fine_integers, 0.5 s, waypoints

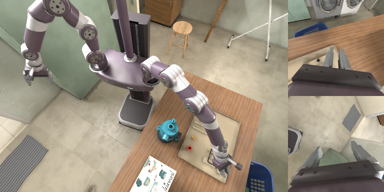R 320 -428 356, 32 -29 -90, 54 -73 42, 94. L 445 752 122, 50 51 -70, 72 -70 0, 20. Base. Camera 522 315 1004, -42 -16 -89, -31 95 -3
32014,-42759,35553,25881,8841,2963,9400,44533,75227,12208,-24419,-10306,-10304,2004,0,0,0

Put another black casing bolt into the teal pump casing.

32550,-42989,35291,25912,8864,2951,9400,44925,74950,12063,-24420,-10275,-10286,2004,-2910,-179,534
